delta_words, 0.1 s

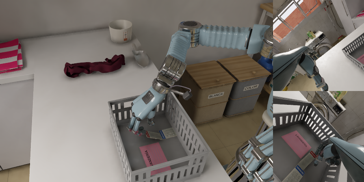R 39 648 572, 28 94 19, -84 33 -42, 25, tips 16 68 126, 25 110 127, 7 109 127, -9 63 72, -21 60 63. L 250 348 236, 0 100 0, 95 0 30, 108, tips 16 -23 126, 25 -155 127, 6 -155 127, -11 -156 122, -28 -156 103. Camera 1523, 0 64 77, 100 0 0

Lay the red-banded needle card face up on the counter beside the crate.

R right 2 up 4 tipaway 2 cw 1 tipright 3 open 1t500500501i500500500m500500500r500500500l501500500 L right 0
